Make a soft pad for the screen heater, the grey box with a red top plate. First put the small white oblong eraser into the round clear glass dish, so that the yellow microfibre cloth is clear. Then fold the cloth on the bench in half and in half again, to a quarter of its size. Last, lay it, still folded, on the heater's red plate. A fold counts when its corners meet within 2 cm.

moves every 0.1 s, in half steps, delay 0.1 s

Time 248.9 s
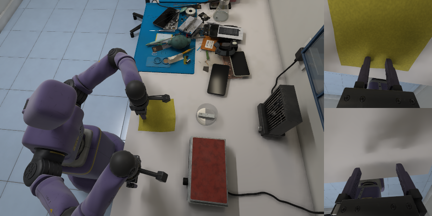C563 R467667270500600500489500401068e429644236 L469677330500600500498500400028e444644378

L519478472e511478455
L534484456502498501500e516484440
L539494447
L539502445501500498500
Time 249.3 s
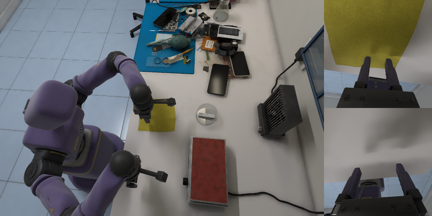C563 R467667270500600500489500401068e429644236 L475673322499600501499501400028e446640370

L532508455
L521508471
L510506486
hold
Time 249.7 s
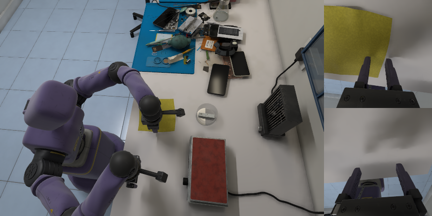C563 R467667270500600500489500401068e429644236 L482674314500600501499501400028e449640357

hold
hold
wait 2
L498504501
L498508501
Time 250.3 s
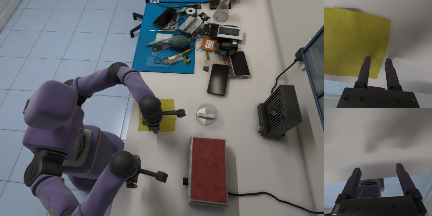C563 R467667270500600500489500401068e429644236 L482674314500600501499501400028e449641357

L497510503
L497510503
L498510501500502500500
L498510501
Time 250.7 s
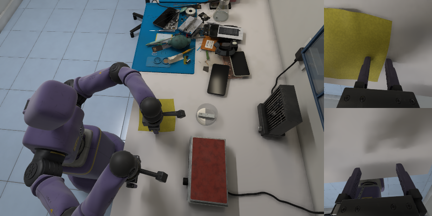C563 R467667270500600500489500401068e429644236 L482677314500600501498501400028e449642358

L498510501
L498500501
hold
hold
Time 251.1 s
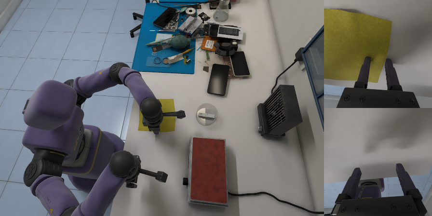C563 R467667270500600500489500401068e429644236 L482677314500600501498501400028e449642358

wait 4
L496502501500500500492
hold
L498502501
hold
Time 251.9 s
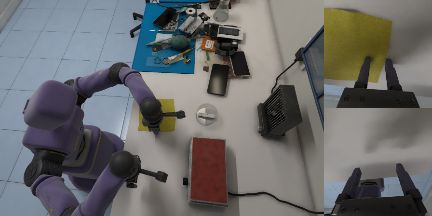C563 R467667270500600500489500401068e429644236 L482677314500600501498501400025e449642358

L498502501500500500492
hold
L497502503500500500495
hold
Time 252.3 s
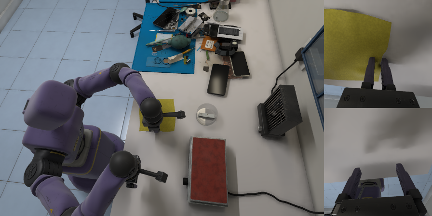C563 R467667270500600500489500401068e429644236 L482677314500600501498501400012e449642358

L498502501500500500497
hold
hold
hold
L498490506494498500500
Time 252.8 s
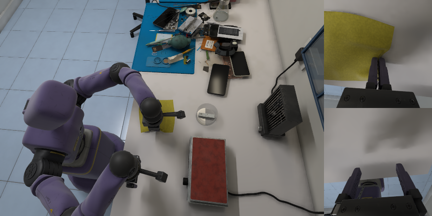C563 R467667270500600500489500401068e429644236 L482677314500600501498501400002e449642358

L497476511485498500500
L495466517477500499500
L496462522469500499500
L497466530463500499500
